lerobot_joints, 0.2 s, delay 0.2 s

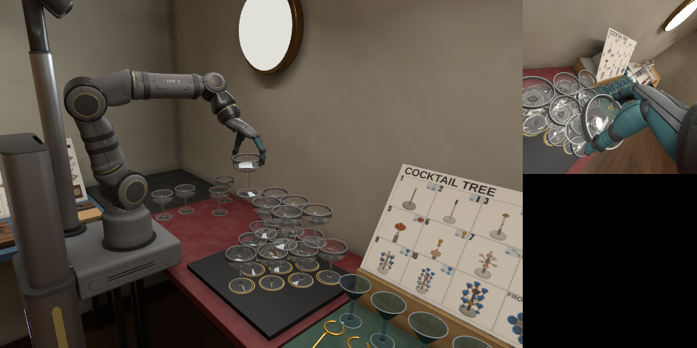R joints -14 -25 -29 114 -44 69 65, 335 -203 1185, 1 1 -100, 34 -94 0, 78, tips 13 -7 104, 18 83 105, 3 83 105. Torso joints 581. Base. Camera -242 -945 1447, 61 73 -31, 77 -64 2
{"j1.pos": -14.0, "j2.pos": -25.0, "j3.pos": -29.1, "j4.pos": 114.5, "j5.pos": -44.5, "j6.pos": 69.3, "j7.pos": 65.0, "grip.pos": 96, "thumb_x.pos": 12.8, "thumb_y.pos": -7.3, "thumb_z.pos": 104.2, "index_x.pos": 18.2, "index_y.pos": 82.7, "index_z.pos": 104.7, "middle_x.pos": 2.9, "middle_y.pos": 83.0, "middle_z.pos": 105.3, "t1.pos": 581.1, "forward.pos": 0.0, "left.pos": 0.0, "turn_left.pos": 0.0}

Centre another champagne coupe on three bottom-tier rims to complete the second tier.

{"j1.pos": -9.5, "j2.pos": -24.5, "j3.pos": -36.6, "j4.pos": 124.4, "j5.pos": -50.6, "j6.pos": 59.1, "j7.pos": 71.1, "grip.pos": 78, "thumb_x.pos": 13.7, "thumb_y.pos": 27.5, "thumb_z.pos": 106.2, "index_x.pos": 16.6, "index_y.pos": 60.5, "index_z.pos": 105.5, "middle_x.pos": 4.1, "middle_y.pos": 68.6, "middle_z.pos": 104.3, "t1.pos": 580.8, "forward.pos": 0.2, "left.pos": 0.3, "turn_left.pos": 0.0}
